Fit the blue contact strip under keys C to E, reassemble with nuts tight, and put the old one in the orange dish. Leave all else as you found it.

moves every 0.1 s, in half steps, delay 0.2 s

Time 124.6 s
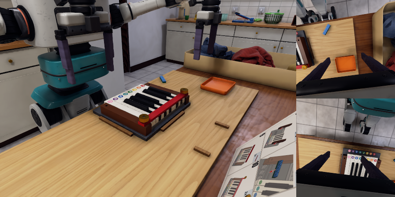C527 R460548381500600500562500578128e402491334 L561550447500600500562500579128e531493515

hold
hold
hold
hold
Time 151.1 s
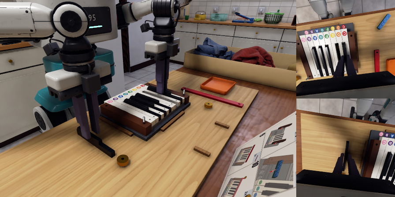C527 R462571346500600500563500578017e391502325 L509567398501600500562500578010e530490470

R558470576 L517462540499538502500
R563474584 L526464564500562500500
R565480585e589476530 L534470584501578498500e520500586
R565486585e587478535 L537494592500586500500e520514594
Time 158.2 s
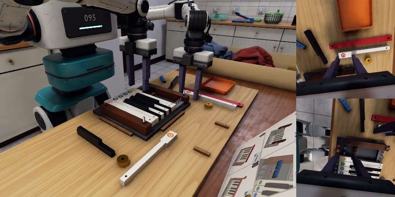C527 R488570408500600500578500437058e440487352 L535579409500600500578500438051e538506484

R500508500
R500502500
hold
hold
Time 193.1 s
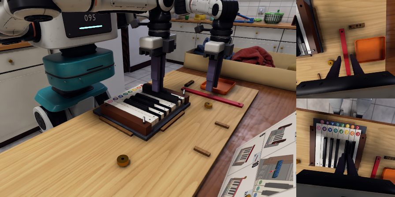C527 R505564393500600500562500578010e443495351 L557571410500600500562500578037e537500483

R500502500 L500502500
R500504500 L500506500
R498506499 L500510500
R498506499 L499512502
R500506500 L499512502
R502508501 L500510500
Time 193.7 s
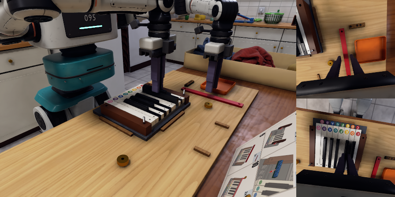C527 R505565393500600500562500578010e443495351 L557573410500600500562500578037e537501483

R500508500 L500510500
R500506500 L498510499
R500506500 L500512500
R500506500 L501512498
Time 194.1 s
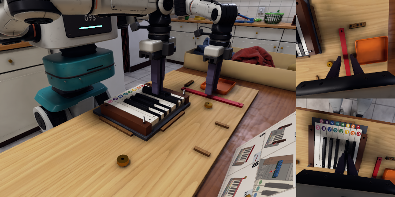C527 R505567393500600500562500578010e443496351 L557575410500600500562500578037e537501483

R500508500 L501512498
R500508500 L500510500
R500506500 L499510502
R500506500 L500510500
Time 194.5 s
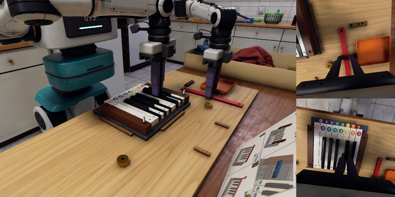C527 R505568393500600500562500578010e443497351 L557578410500600500562500578037e537503482

R500506500 L500510500
hold
hold
R500502500500500500506 L500500500500498500479
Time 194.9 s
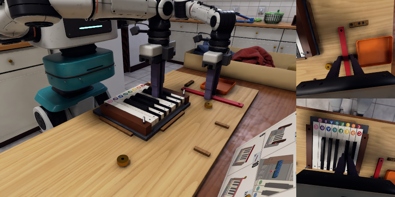C527 R505569393500600500562500578010e443497350 L556580410500600500562500578037e537504482

hold
hold
hold
hold
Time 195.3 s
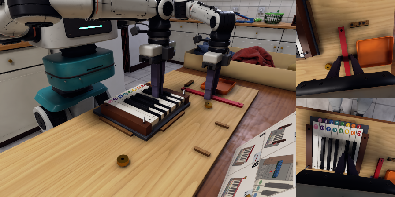C527 R505569393500600500562500578010e443497350 L556580410500600500562500579034e537504482

hold
hold
hold
R500482500 L501486498
R499468496 L501472498
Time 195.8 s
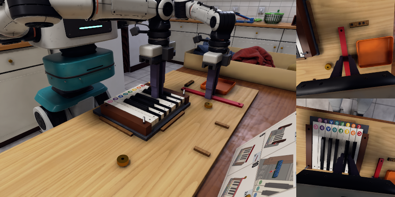C527 R505570393500600500562500578016e443498350 L556580410500600500562500579022e537504482

R493468478 L500460500
R486474457500500500524 L496454499500504500500
R474480429500498500500 L482456485500518500500e493474491
R469482408 L464460470501536498500
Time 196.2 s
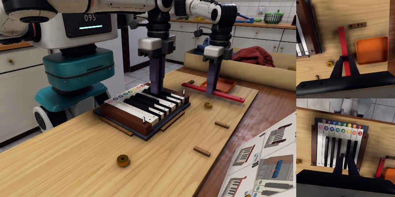C527 R504564390500600500562500578016e442495350 L556573410500600500562500579022e537502483

R465484401 L440460453503558499500
R465488401500498500500 L424458439502576501500
R465492401 L417464434500582500500e478486443
R465496401 L417472434499582502500e474488442
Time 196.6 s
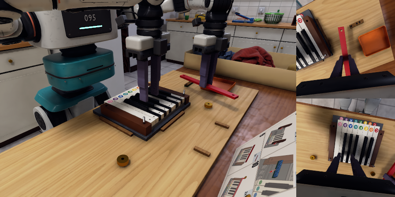C527 R496560367501600500561499579040e427495338 L544563400500600501589499545022e534496474

R467502401499498502500 L417484434499582502500e471494439
R467512401 L418498432500584500500e467502437
R467532401 L416506432498584499500e464506434
R468550406 L419510435498578499500e463510438
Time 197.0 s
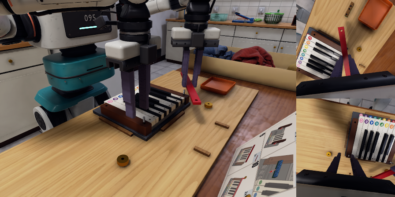C527 R489560345500600501560499580040e415498331 L526559385500600501599500483022e527495460

R476550425498498499500 L439518451500560500500e468514453
R483538452 L460522469499540502500e479514469
R493520478 L482514485497520501500
R498504495
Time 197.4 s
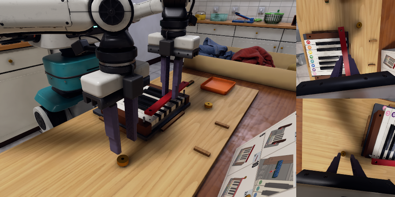C527 R483570328500600501559499581040e408503328 L512563374500600500580500440022e520498449

R500500500
hold
R500500500
hold
hold
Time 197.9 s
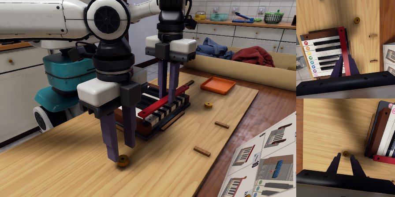C527 R483571327500600500559500581040e408504328 L511563374500600500579500438022e520498448

L500500500
L500502500
L500506500
L499508502
L500510500
L500510500
L500510500
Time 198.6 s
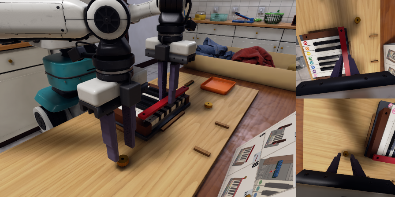C527 R483571327500600500559500581040e408504328 L511565374500600500578500438022e521499449

L500510500
L500510500
L500512500
L500512500
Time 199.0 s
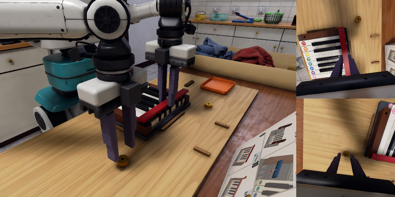C527 R483571327500600500559500581040e408504328 L511567374500600500579500438022e521500449

L500510500
hold
hold
L500500500500500500510
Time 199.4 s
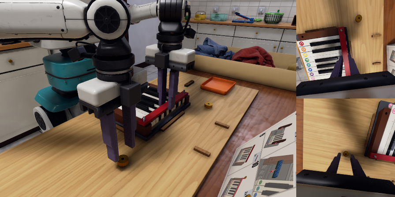C527 R483571327500600500559500581040e408504328 L511570374500600500579500438022e521501448

hold
hold
hold
hold
hold
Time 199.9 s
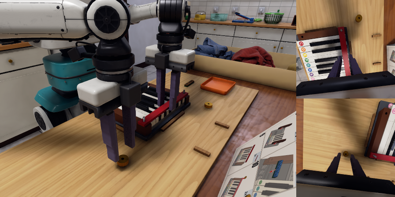C527 R483571327500600500559500581040e408504328 L511570374500600500579500438032e521501448

R499522502 L500484500
R499544502500498500500 L502468501500498500500
R500542500e503510499 L513470505500480500500
R500526500500500500480 L526480511500458500509
R499510502500500500500 L542488519500434500500
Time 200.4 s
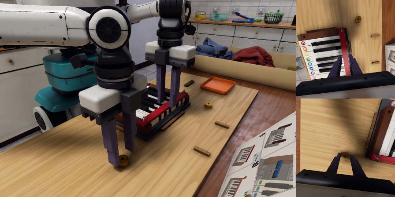C527 R483576328500600500559500581040e408506327 L511566374500600500579500439032e521500449

L553492525502416501500e515488524
L558496527502408501500e515488529
L559498525500406500500e516492527
L559502525500406500500e515496524
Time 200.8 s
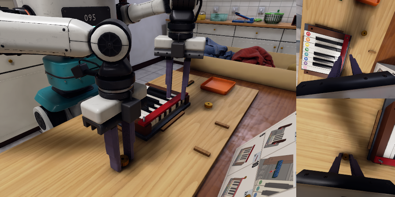C527 R483579328500600500559500581025e408506327 L520563378500600500598500482035e523497453

L559504525500406500500e515500524
L559512525500408500500e513502522
L558520527500408500500
L558524527500406500500
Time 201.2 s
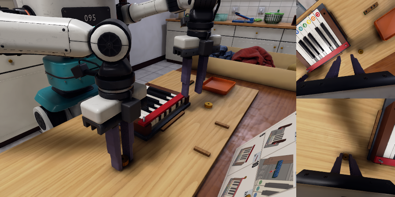C527 R483579328500600500559500581025e408506327 L535563384500600500581500559041e528496460

L557526525500410500500
L545526518501430498500
L528522512501454498500e503504503
L513512507500478500500
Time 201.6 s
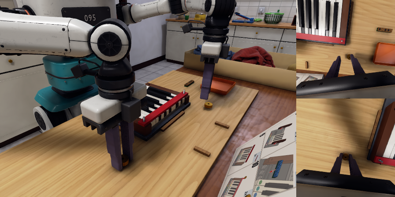C527 R483579328500600500559500581025e408506327 L547569390500600500525500597041e530500463

L504502501
L500500500500500500500
L500500500
hold
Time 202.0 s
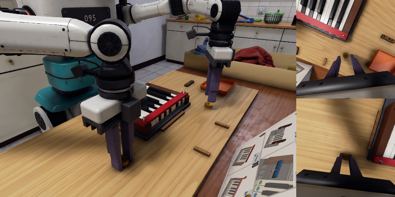C527 R483579328500600500559500581025e408506327 L550571391500600500510500599041e530499464

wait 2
L500522500500502500500
L499544502
L499542502
L500526500
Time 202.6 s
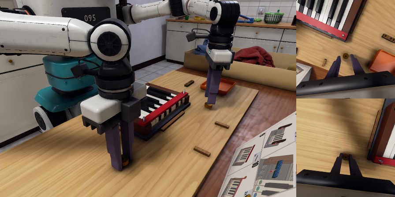C527 R483579328500600500559500581025e408506327 L550576391500600500511500599041e531502464

R500500500
L500504500
L500500500500500500480
hold
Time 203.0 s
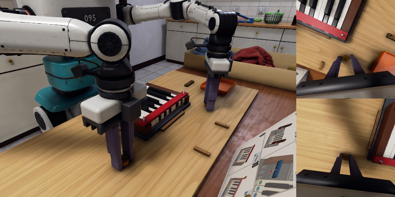C527 R483579328500600500559500581025e408506327 L550579391500600500511500599041e531504464

hold
hold
hold
hold
hold
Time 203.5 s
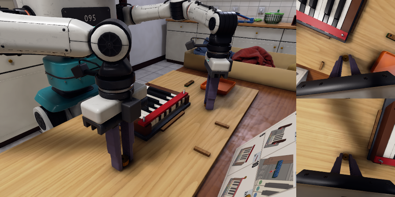C527 R483579328500600500559500581025e408506327 L550579391500600500511500599025e531504464

hold
R500486500 L500486500
R500472500 L500472500
R500460500 L500460500
R501456503 L497456501500498500500
R509458516500494500500 L485458501500486500500e496470505
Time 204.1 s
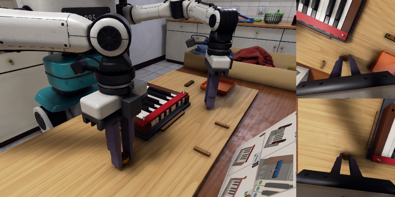C527 R483576328500600500559500581025e408505328 L550576391500600500511500599025e531502464

R516466533500490500500 L471464504500468500500
R525464556500486500500 L452464508500448500500
R532462571500480500500 L438464512502434501500
R536468577500478500500 L432470512502428501500e495464515
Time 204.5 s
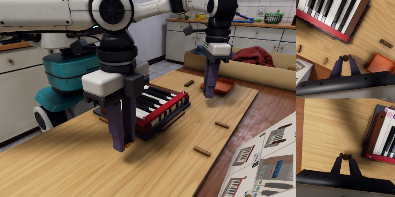C527 R485567331500600500555500583025e409501329 L546567392500600500499500600025e530497465

R535480574502480501500 L435482511499428502500e493466513
R529498557502484501500 L450498508499444502500
R517512536500490500500 L468510506501464503500
R508512518 L485510501501482503500
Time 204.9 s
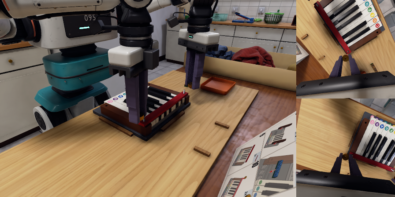C527 R492561348500600500542500591025e419498333 L532561394501600500449500586025e530489469

R502506505501498498500 L494506500500494500500
hold
hold
L502498501
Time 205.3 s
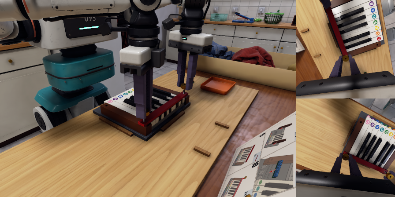C527 R494563353500600500537500593025e421499334 L528563395500600500435500576025e529488469

hold
hold
hold
L500502500
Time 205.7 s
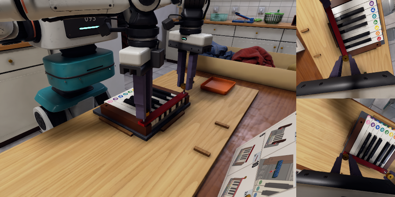C527 R494563353500600500537500593025e421499334 L528563395500600500435500576025e530488469

R499502502 L502504501
R499506502 L502506501
R500510500 L500508500
R500510500 L500510500
R500510500e502496501 L500510500
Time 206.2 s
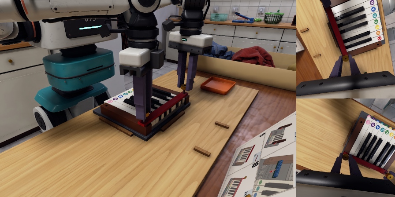C527 R494564353500600500537500593025e421499334 L528564395500600500435500576025e530489469

R500510500 L500510500
R500508500500500500500 L500508500
hold
hold
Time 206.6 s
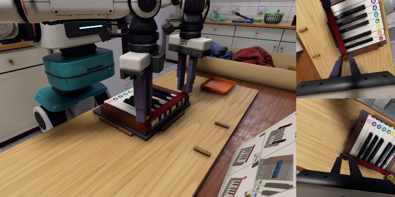C527 R494566353500600500537500593025e421499334 L528566395500600500435500576025e530490469

R500500500500550500500 L500502500500550500500
R500500500500600500500 L500502500500600500500
R500500500500616500500 L500502500500616500500e504512501
R500500500500616500500 L500502500500616500500
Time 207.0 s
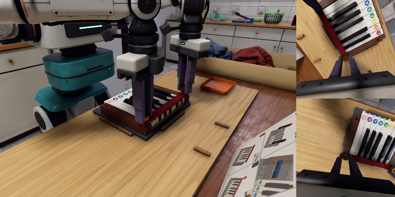C527 R494566353500600500560500580025e421499334 L528566395500600500457500590025e531491469

R500500500500616500500e501484504 L502502501500616500500
R500500500500616500500 L502502501500616500500
R500500500500618500500 L502502501500618500500e504512501
R500500500500618500500 L502502501500618500500
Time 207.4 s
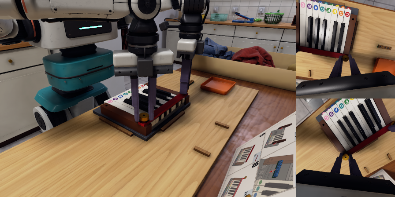C527 R494566353500600500600500503025e421497334 L528566395500600500543500590025e532494470

R498500499500616500500 L502502501500616500500
R498500499500616500500e499484504 L502502501500616500500e503510499
R498500499500618500500 L502502501500616500500
R498500499500618500500 L502500501500618500500
